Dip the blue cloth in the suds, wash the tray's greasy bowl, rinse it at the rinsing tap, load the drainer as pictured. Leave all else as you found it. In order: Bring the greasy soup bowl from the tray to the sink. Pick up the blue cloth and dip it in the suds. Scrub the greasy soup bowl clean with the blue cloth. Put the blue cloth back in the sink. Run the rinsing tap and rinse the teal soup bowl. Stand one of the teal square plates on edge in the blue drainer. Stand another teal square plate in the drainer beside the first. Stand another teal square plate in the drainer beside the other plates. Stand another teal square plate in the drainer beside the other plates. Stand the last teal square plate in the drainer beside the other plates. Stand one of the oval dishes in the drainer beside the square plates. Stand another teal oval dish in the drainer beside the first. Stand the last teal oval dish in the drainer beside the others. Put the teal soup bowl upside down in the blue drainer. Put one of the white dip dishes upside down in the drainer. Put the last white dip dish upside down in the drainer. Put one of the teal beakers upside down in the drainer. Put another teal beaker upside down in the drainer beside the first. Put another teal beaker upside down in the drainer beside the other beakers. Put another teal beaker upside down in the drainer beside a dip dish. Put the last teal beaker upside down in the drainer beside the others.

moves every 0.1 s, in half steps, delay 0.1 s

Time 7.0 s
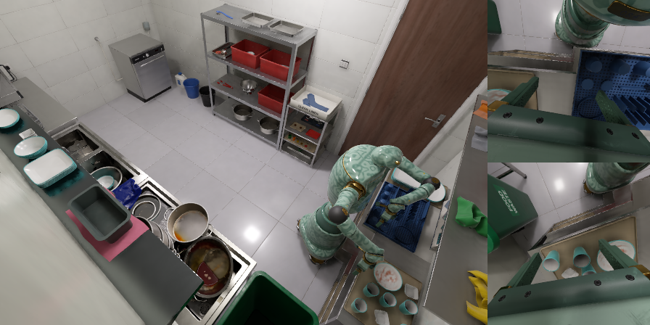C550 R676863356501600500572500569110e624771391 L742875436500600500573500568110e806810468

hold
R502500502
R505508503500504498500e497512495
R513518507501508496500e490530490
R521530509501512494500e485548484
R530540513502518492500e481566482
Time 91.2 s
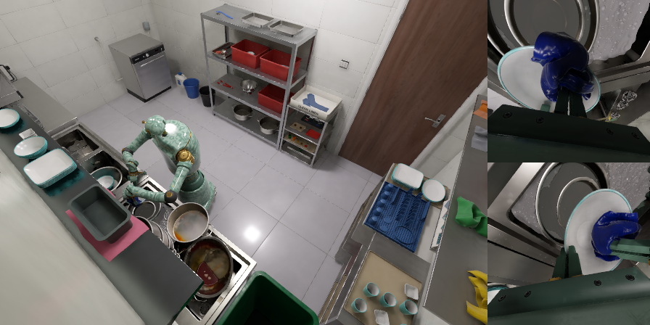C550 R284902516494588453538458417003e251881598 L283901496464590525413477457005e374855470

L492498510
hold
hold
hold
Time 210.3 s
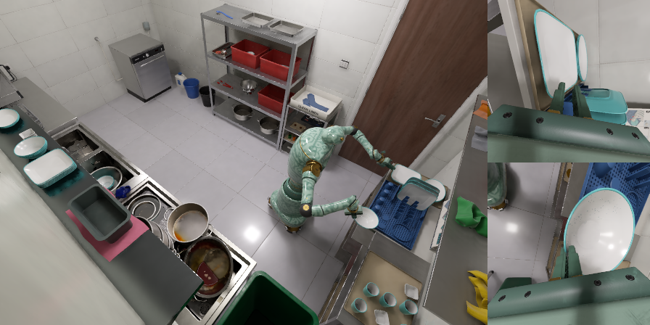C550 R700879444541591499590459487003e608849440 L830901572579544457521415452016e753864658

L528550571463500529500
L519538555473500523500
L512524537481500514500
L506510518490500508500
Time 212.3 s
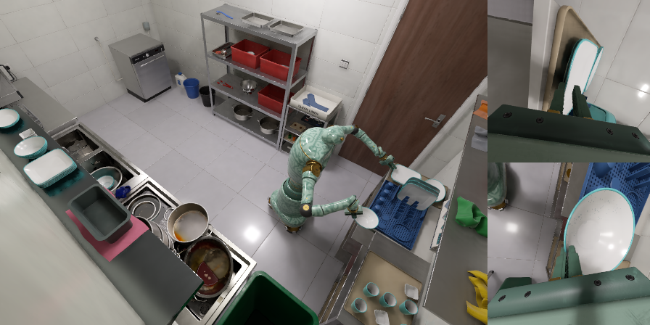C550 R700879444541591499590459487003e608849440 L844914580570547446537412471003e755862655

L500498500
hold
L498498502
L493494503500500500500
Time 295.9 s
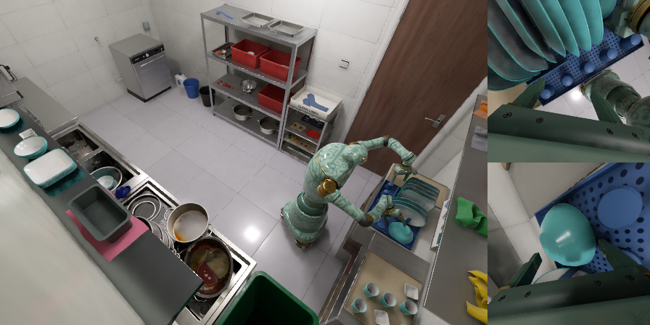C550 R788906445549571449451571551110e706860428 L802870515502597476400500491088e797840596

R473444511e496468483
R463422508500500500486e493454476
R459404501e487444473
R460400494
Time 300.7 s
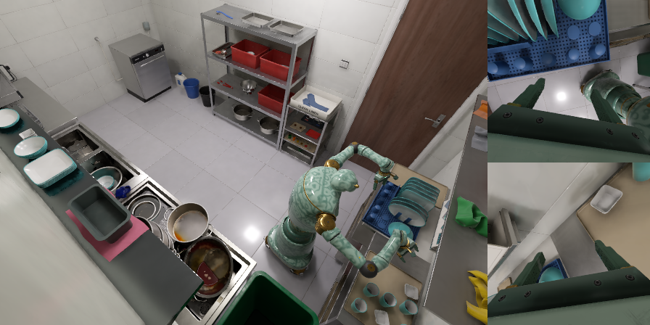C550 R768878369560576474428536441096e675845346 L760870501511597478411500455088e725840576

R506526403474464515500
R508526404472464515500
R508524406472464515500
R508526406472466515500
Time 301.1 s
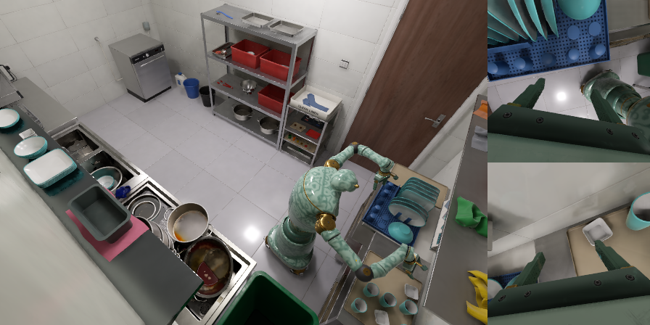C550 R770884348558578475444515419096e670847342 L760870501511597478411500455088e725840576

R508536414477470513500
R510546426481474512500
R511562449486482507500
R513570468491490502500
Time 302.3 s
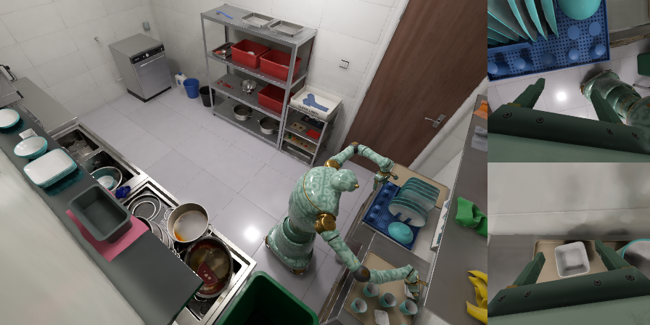C550 R774903332556578474458500409096e671855344 L760870501511597478411500455088e725840576

R500498502
R502498502
hold
R500498502
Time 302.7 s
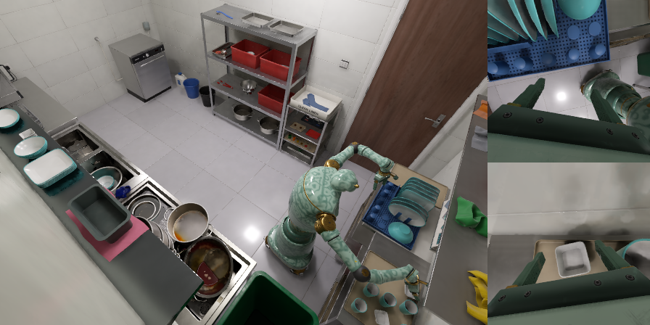C550 R774903333556578474458500409096e671855344 L760870501511597478411500455088e726840576

hold
hold
R498512502
R496526501500498500500
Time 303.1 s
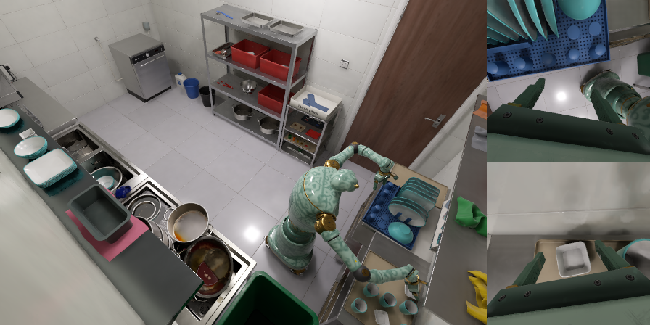C550 R774903333556578474458500409096e671856344 L760870501511597478411500455088e726840576

R495542503
R493550503500496500500
R495546505
R496538501
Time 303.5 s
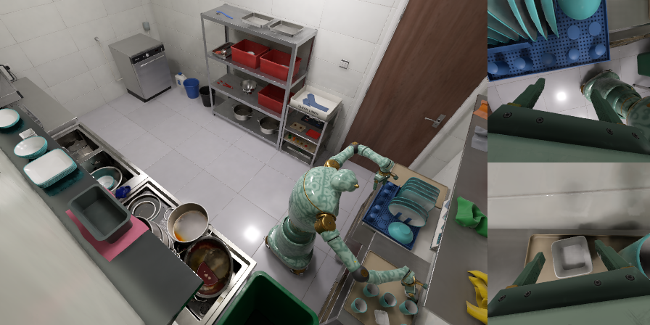C550 R773913333557578475460500408096e670860345 L760870501511597478411500455088e726840576

R498524502
R498514502500500500460
R498506502500500500460
R500502500500500500460
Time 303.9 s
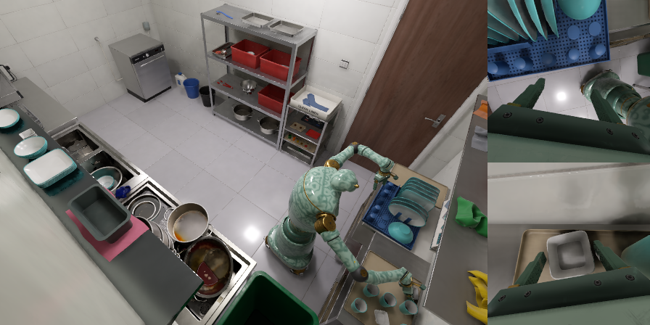C550 R773917333557578475460500408075e671862346 L760870501511597478411500455088e726840576

R500500500500500500490
R500496500500500500490
R500482500500500500490 L500500492495498503500
R500460500 L498498481489494506500
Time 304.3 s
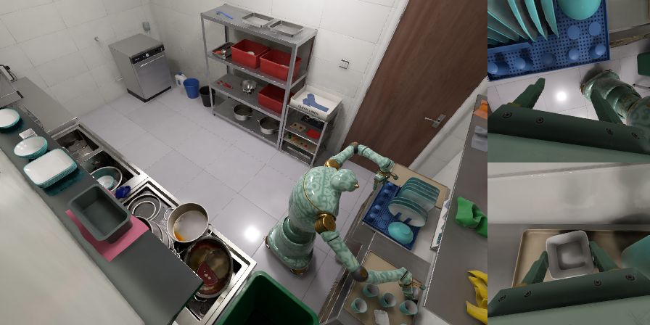C550 R773915333557578475460500408075e670861346 L760870500509597476411497454088e726840575

R500428500e497464487 L495498466479490510500
R500406502e497454487 L496500454474486515500
R498402510505502503500 L497498446470484516500
R496412520511508506500 L496498442466482517500
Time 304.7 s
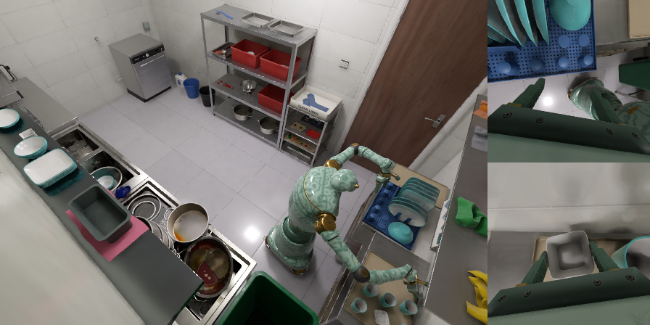C550 R773899334556579476459501409075e670853343 L759870492503592462416482448088e727843574

R492434537523514509500 L497498440464482517500
R492456556530520513500 L496498442466482517500
R490472567535524516500 L496496442466482517500
R488478573539526517500 L499496440463482519500
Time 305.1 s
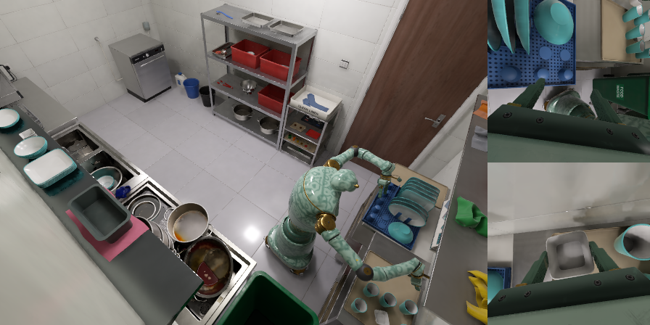C550 R771888345547587486447515417075e674847345 L759870479499580440428458445088e727848573

R488480575541526517500 L498494442463482519500
R488482577541526519500 L498494442466482517500
R488480575541526517500 L498494444466482517500
R488478575541526517500e519480514 L500494443464482517500
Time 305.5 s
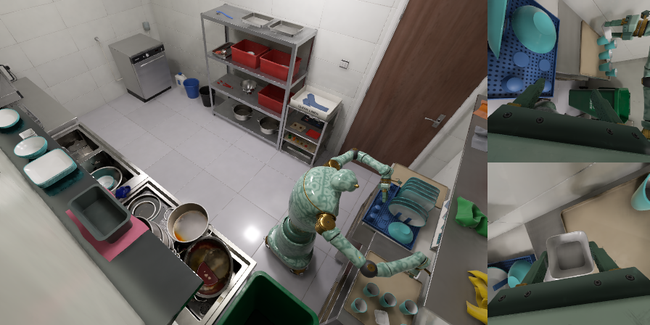C550 R769885360535594505430529435075e679844348 L758869466498562422442436450088e727855571

R489478578541526517500 L500494443464482517500
R489478578541526517500 L500494445466482517500
R490478576541526517500 L500494445465482519500e499534487
R490476576541526517500 L500494445465482519500
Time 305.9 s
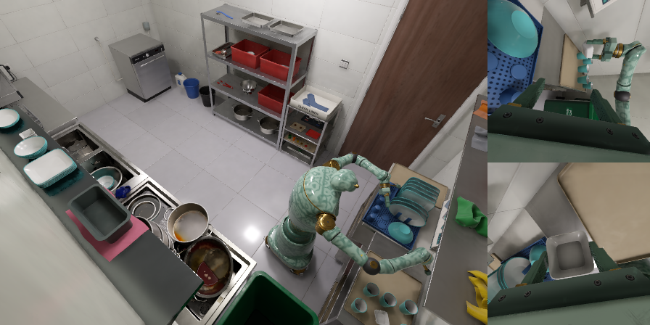C550 R767880376526593527416536460075e682842351 L759868454502541409458418462088e727863568

R489476578541526517500 L499494447466482517500
R492476576541524517500 L499494447466480517500
R492476576541524517500 L501494447464480517500
R492474576541526517500 L501494447464482517500
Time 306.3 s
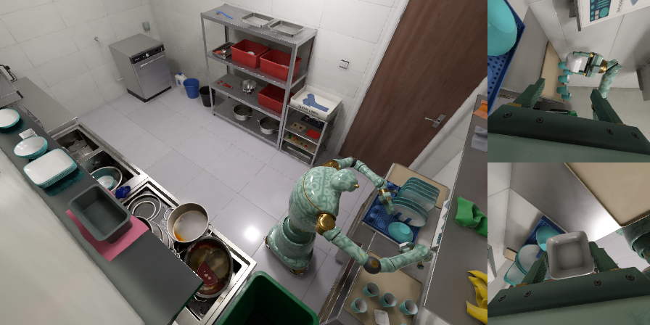C550 R765875394522583552406531490075e683842352 L759867441513515402476404483088e727872562

R492474574539526517500e497506497 L500494451468482518500
R493474572539526517500e493508494 L499494457470484516500
R493474570540526515500e495514495 L499496467475488511500
R494474564536522514500e491514494 L501498478484492507500
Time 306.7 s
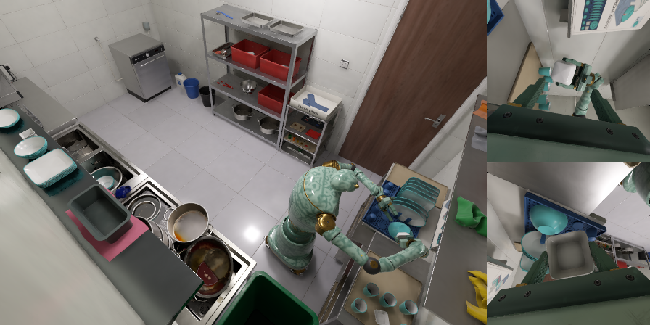C550 R764869409524568569403519516075e682844351 L760866433522497402487401500088e724885553

R495480550528518510500 L500498490491494504500
R497486532519512506500
R497492516511506504500
hold
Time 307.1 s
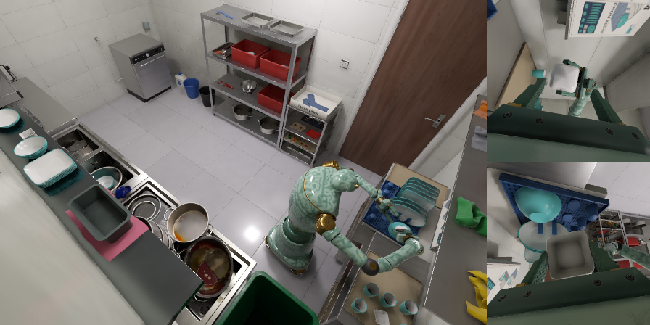C550 R763867415527561575404512525075e681846350 L760866432524495403488401502088e722889550

hold
hold
hold
R500498502
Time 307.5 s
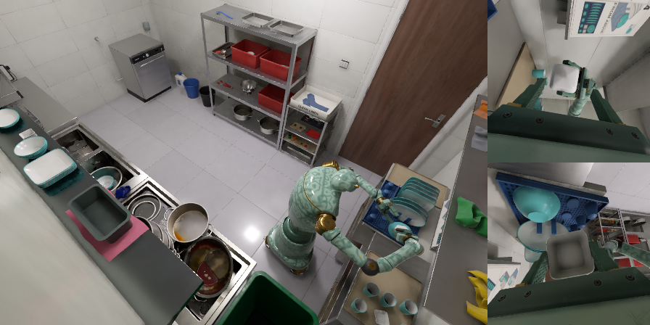C550 R763867415526560575404511525075e681846350 L760866432524495403488401502088e722889550

L499498496500500500488
L502502480
L506504462
L510506445
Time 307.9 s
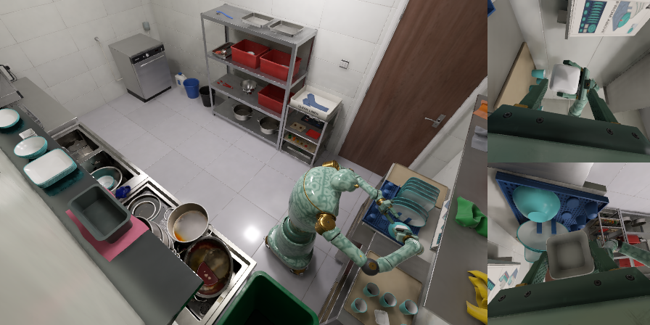C550 R763867416526560575404512525075e681846350 L760866428524495403488401502076e723890546

L513506439
L510504453
L506500473
L500498490
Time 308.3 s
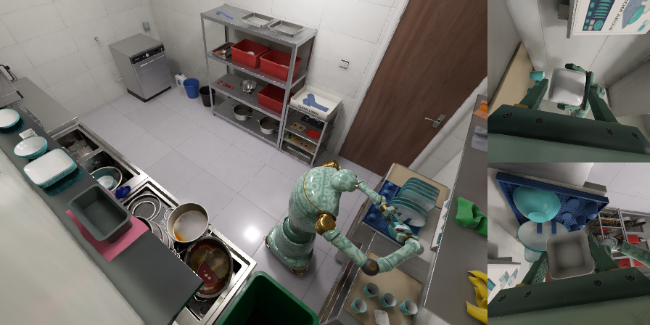C550 R763867415526560575404512525075e681846350 L763867417524495403488401502076e726891536

L498498498
hold
L500500500500500500460
L500500500500500500460
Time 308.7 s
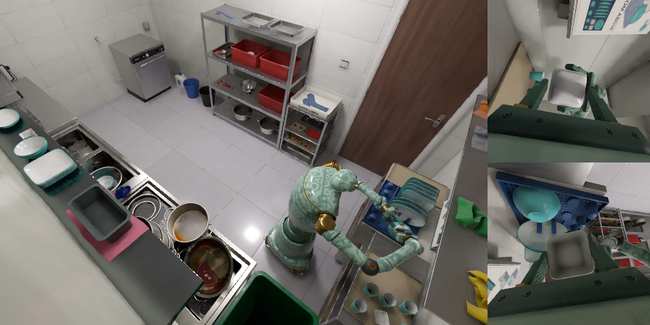C550 R763867415526560575404512525075e681846350 L763867417524495403488401502076e726891536

L498498502500500500460
L498498502
L498498500500500500460
L500498500500500500490
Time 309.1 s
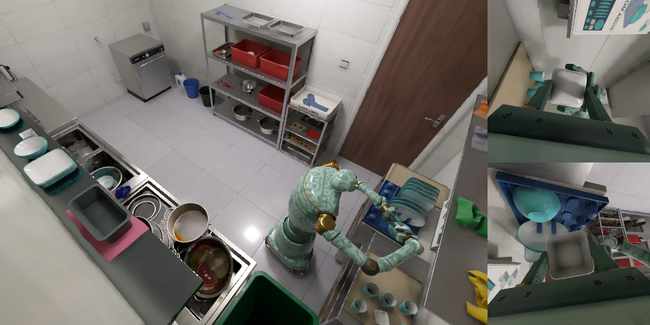C550 R763867415526560575404512525075e681846350 L763867417524495403488401502061e726891536

L500498500500500500490
L500500502500500500490
hold
hold
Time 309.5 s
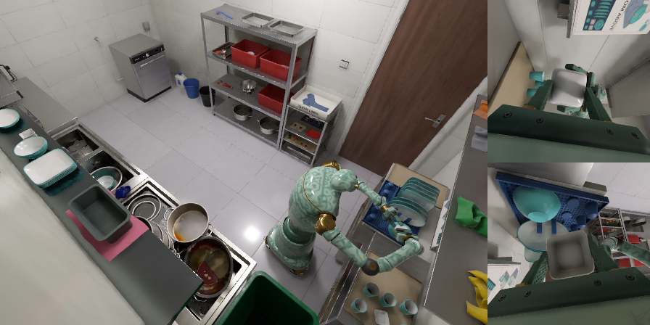C550 R763867415527560575404512525075e681846350 L763867417524495403488401502061e726891536

L498498500
hold
hold
R498500500500500500519
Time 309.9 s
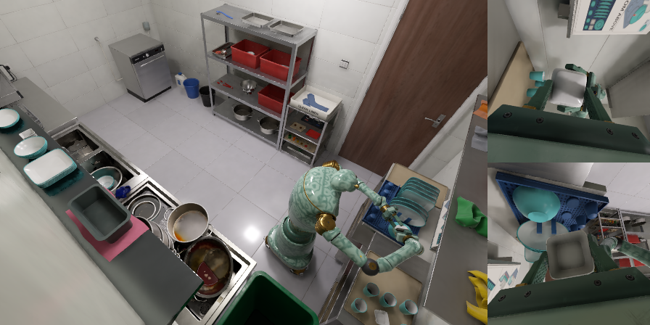C550 R763867415526560575404511525075e681846350 L763867417524495403488401502061e726891536

hold
hold
hold
R497498493 L501498504
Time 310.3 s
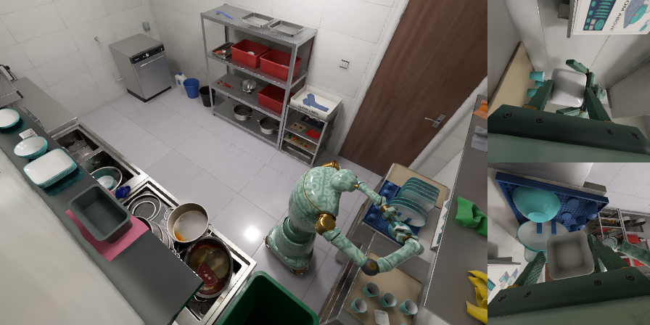C550 R763867415526560575404511525094e681846350 L763867417524495403488401502061e726891536

R492496478 L502498511
R481496453496500499500 L504500519504498501500
R466498429491500502500 L507502526510496502500
R449502413485502505503 L507504526515492505500
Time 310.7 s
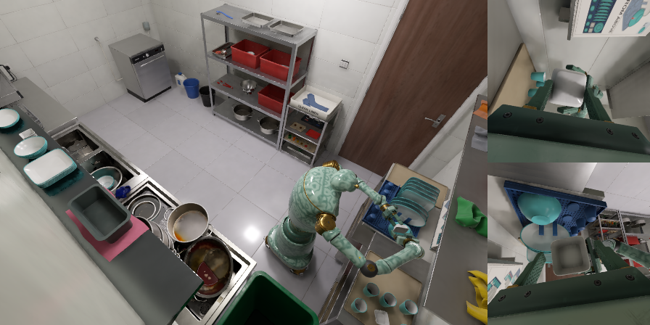C550 R759867406526563573404512525094e676846346 L764868421525499403489401498061e726890539

R436510408478502509500 L506506522523486509500
R428518407473502513500e440474465 L506508518527482510500
R424520406471502512500e436472466 L509510516530480511500
R422520406469502512500 L509510516530480513500
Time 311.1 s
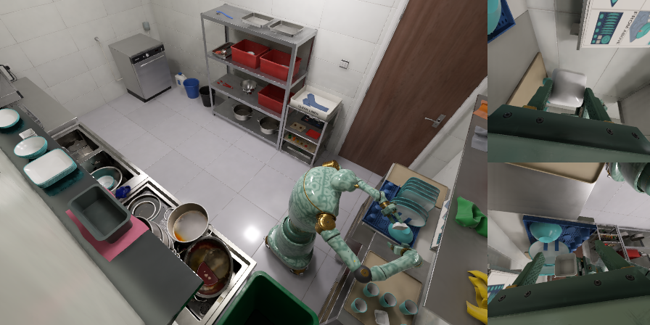C550 R743871384523578558404510525097e663841338 L766870426537522410499403476060e725891537

R422520406468502514500 L508510518530480513500
R422518406468502514500 L506508518530482511500
R422518407468502514500 L504508517530482511500
R422518406468502514500 L506508518530480513500
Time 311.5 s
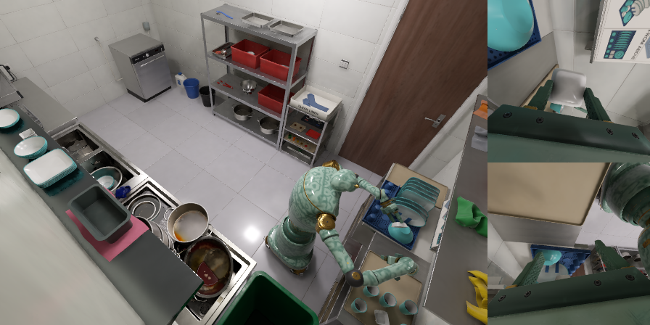C550 R727875364516591538404507525097e649838333 L767872429546544423512411456059e729886533

R422520406468502514500 L506510520532480513500
R422518406468502514500 L506510520532482511500
R420516405468502514500 L504508519532482511500e522464466
R422516406468502514500 L504508519532480513500
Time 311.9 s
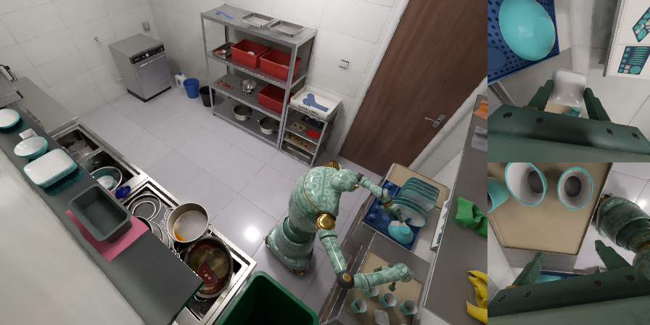C550 R711879344509598517404504526097e636838331 L769874434551564442526424440059e735878528

R421516403468502514500 L504508521532480513500
R423516404468502514500 L504508521530480513500
R420516405468502514500 L503506523530480513500
R431514413471508512500 L503506523532482511500
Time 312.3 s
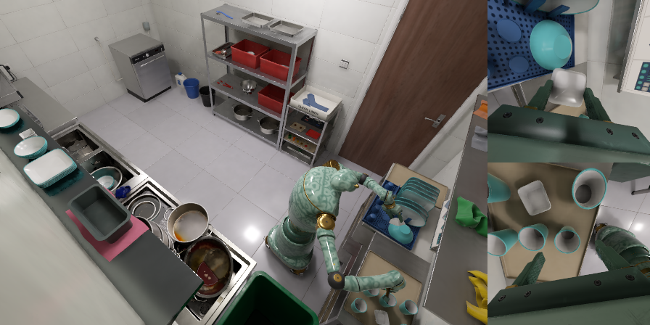C550 R696882326501600497404502527097e625839331 L770876438551577463540440431059e739870521

R445512423476516509500 L502506521532482511500
R470510438484528507500 L502506521530480513500
R493506456493544503500 L501504523530480513500
R513506470498554498500 L501504523530482513500
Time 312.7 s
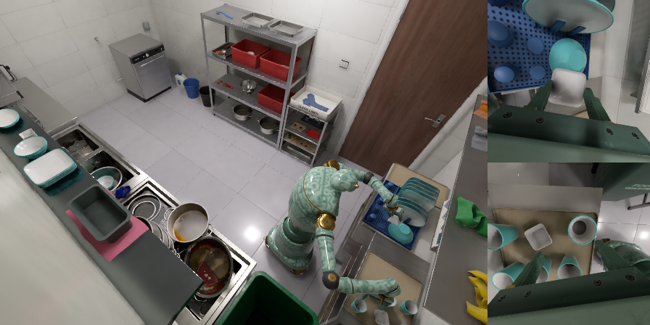C550 R690884312494599488414501551097e622839331 L770878443547588492556463426059e742858515

R522506476501558494500 L499504522530482513500e509426475
R525506477501560494500 L499502522530480513500e505418475
R527504477501560494500 L501500523530480513500e500418471
R527504479502560492500 L501502523528482512500e496432471
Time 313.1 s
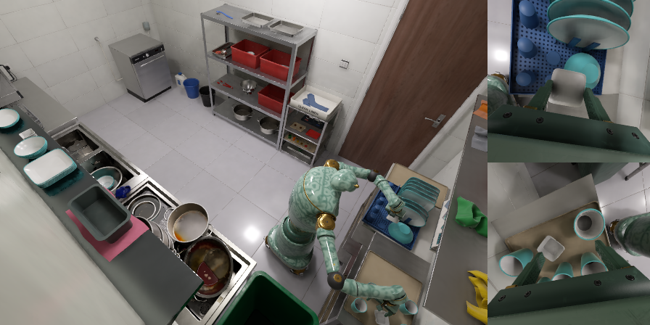C550 R695886307493599492440502580097e629839331 L771879447539591516568483428059e743842509

R527504479502560492500e531492500 L503506525527484510490e494448472
R527504479504560493500e531490500 L508518528523486509500e492468478
R527502479504560493500e532492503 L516534532515490505500e498496498
R525510479501556494500 L523550534508496502490
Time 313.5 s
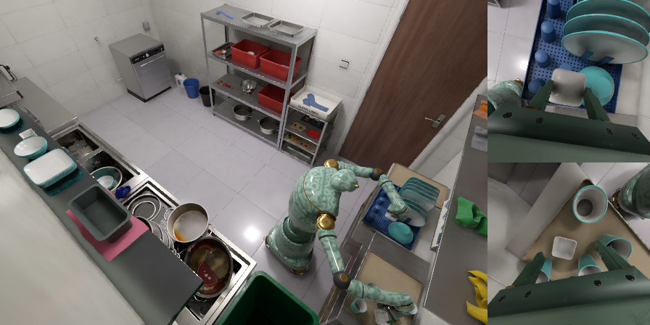C550 R701887302496600498482501598097e636838331 L773883453531589534575499434058e742835505

R525520479501550494500 L531562537502498500490
R525540481501538496500 L532566540500500500490
R520560484501522496500 L530566539
R515566487498510498500 L526554532
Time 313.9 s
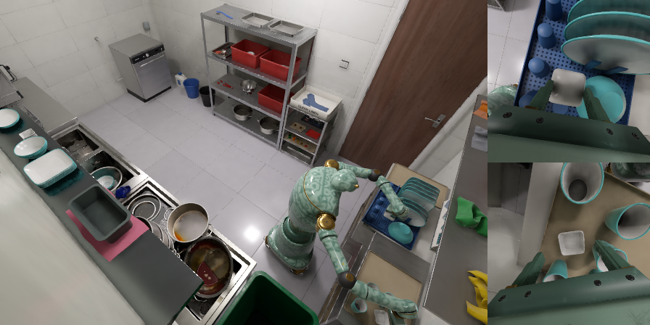C550 R706895298498600501511500599097e643840332 L779897461530588536576500435058e743846511

R508554490 L518538522
R505534495 L510520512
L503506505
hold
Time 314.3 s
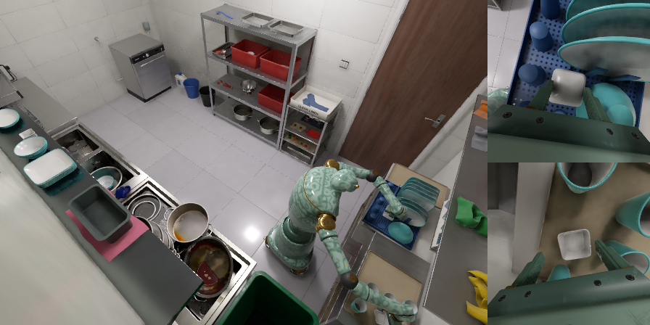C550 R708903297499600500512500599097e646843333 L782902464531588535576500435058e743851513

hold
hold
hold
R505502505501502496500 L498506500
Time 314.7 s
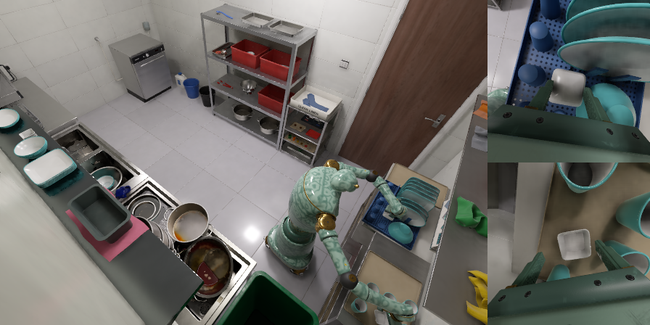C550 R708903297499600500512500599097e646843333 L782902464531588535576500435058e743851513

R512506511500504492500 L496516499502500498500
R516518512499506487500 L494530499505502495500
R516530512499506487500 L493538496505502495500
R509542508 L493538496505502495500
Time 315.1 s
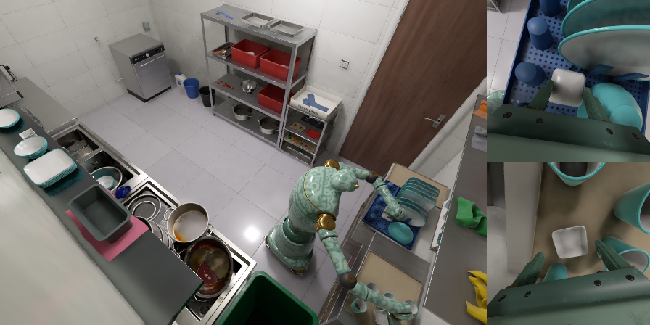C550 R711907299506600499516500599097e644845332 L781908463533587538575500434058e742854512

R503548505499502496500 L497532497
R500542502 L498526500
R498530502 L498518500
R498520502500500500500 L498512500
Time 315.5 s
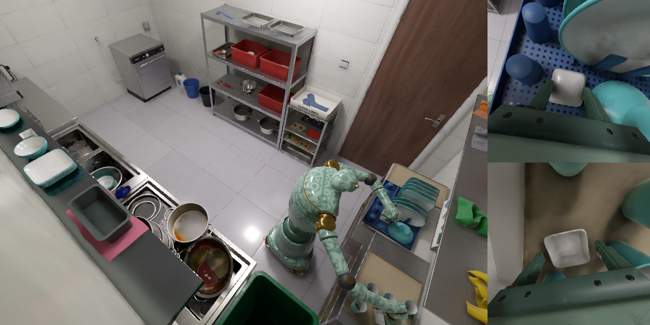C550 R711916299508600499517500599097e644848332 L781914463534586539575500434058e741858511

R500512500500500500460 L500506502500500500515
R500504500500500500460 L500504502
R500500502500500500460
R500500502500500500490
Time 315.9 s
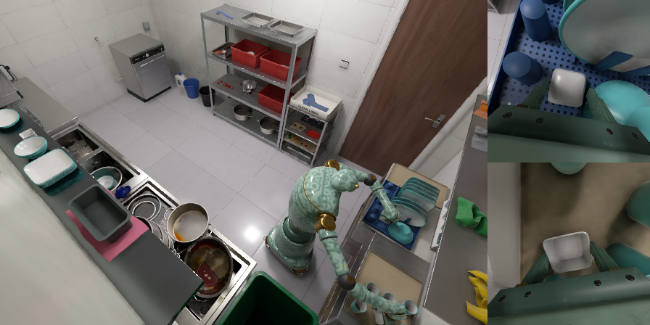C550 R711918299508600499517500599075e644848333 L781915463534586539575500434073e741859510

R498496500500500500490 L500494500
R498484500500500500490 L500482500
R500464500 L500464500
R500434502 L498440502498500500500
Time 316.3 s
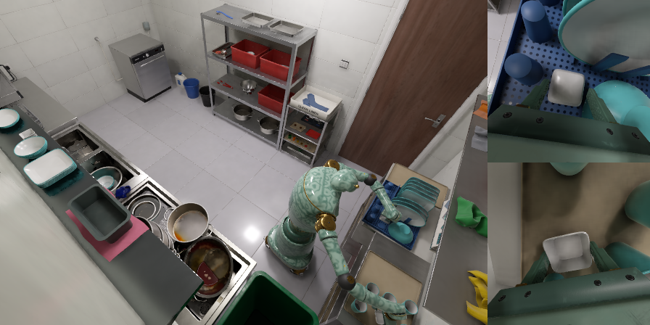C550 R711915299508600499517500599075e644847332 L781912463534586539575500434073e742857511

R502412502 L496424499494502501516
R504404509502500498500e497464497 L495426493485504503500
R509410522505498497500 L494442489476508505500
R521424547508494490500 L492458482465512509500e504504548
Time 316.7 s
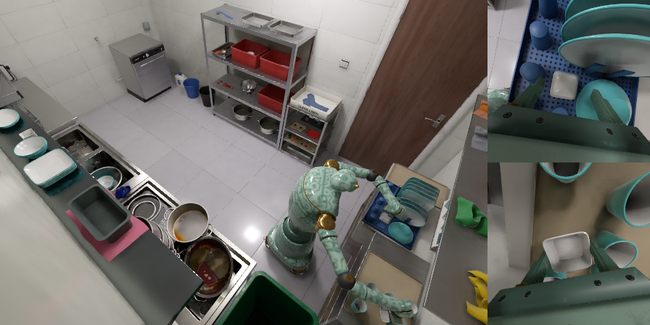C550 R712896301509600500516498599075e642841332 L780897461534590528572494431089e744849516

R530444572512492484500 L490468479459512510500e501522553
R538458590516490481500 L488472479455514509500
R542468601519490479500 L488472479455514509500
R543470605521490478500 L490472479455514509500
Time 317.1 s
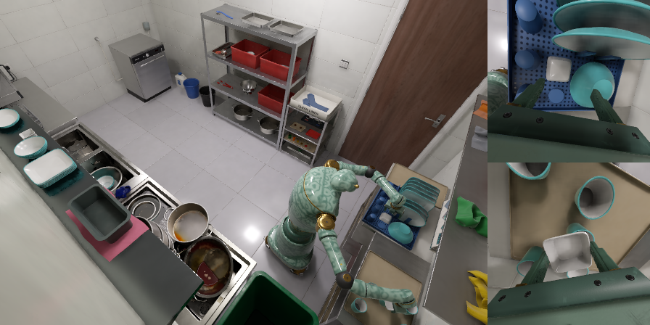C550 R720886319522597511509487599075e638839331 L778891457529596495567477429089e743854527

R544470608522488476500 L489470477455514509500
R544468608520488476500 L488470479455514509500
R543468605519488478500 L486470479455514509500
R544468608520488476500e506496501 L486468479455514509500
